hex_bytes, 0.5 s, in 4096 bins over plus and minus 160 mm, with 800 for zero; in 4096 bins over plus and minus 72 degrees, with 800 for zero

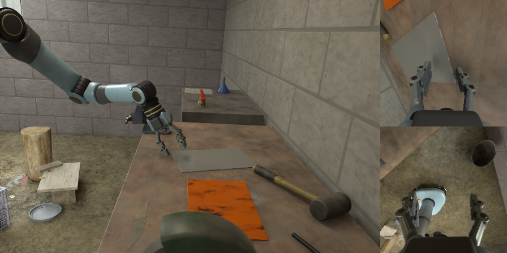R -391 433 337, -2 100 1, -49 0 -87, 104. L -30 404 1010, 51 86 -7, -85 51 12, 56. Camera 433, 2 30 95, 100 -5 0

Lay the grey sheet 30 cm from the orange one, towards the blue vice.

8018008008008008000008A57AF4DC7E180682D773
